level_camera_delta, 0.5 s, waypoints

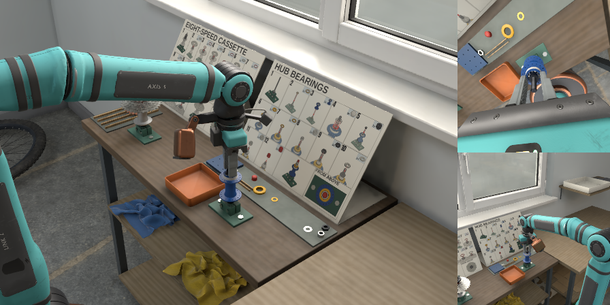R 2 734 1075, 0 100 0, 31 0 -95, 27. Camera 873, 0 54 84, 100 0 0

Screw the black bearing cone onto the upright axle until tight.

R500500499500500500473
